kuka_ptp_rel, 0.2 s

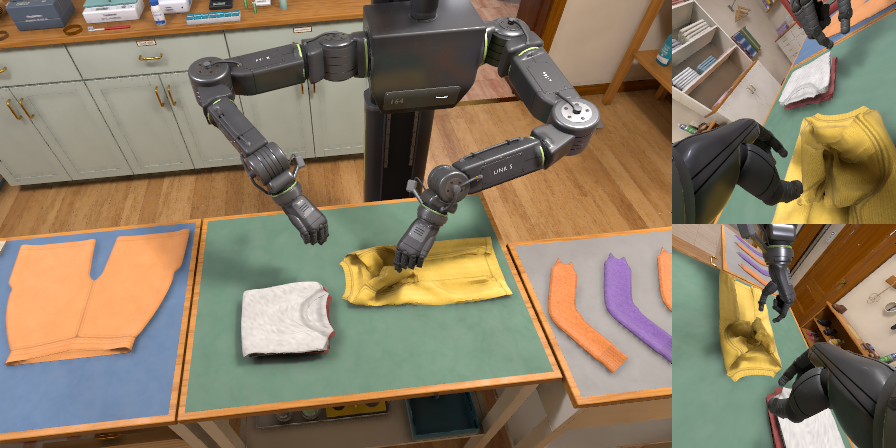R joints 97 81 -102 113 99 -48 -18, 469 -306 927, 0 0 -100, 71 71 0, 10, tips 12 24 105, 13 55 105, 6 36 63, -8 34 56, -18 33 50. L joints 84 14 -97 91 56 -49 46, 531 -110 883, 5 -6 -100, -70 71 -8, 21, tips 12 -16 104, 13 -63 105, 6 -36 63, -9 -33 55, -18 -33 50. Torso joints 671. Base. Camera 1080 -286 1695, -64 3 -77, 9 99 -4

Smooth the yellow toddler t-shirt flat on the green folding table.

R: PTP_REL {A1 0.02, A2 0.02, A3 0.02, A4 -0.02, A5 0.05, A6 -0.04, A7 -0.04}
L: PTP_REL {A1 0.50, A2 -2.05, A3 -0.01, A4 -2.43, A5 2.14, A6 0.16, A7 -2.13}
L: GRIP(20.9)
